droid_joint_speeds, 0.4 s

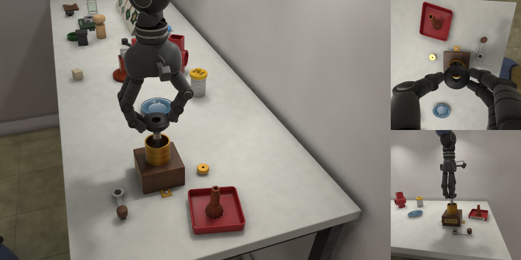R joints -26 133 26 107 -70 34 -33, 682 -481 174, 0 1 -100, -97 23 0, 51, tips 0 -37 176, 15 37 178, -15 36 178. Torso joints 493. Base. Camera 408 -1071 618, 43 68 -59, 85 -53 2

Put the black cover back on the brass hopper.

[-0.02, -0.02, -0.01, 0.02, 0.03, -0.05, 0.04, 0.77, 0.000, 0.000, 0.000, 0.000, 0.000, 0.000, 0.000, 0.000, 0.000, 0.000, 0.000, 0.000, 0.000]
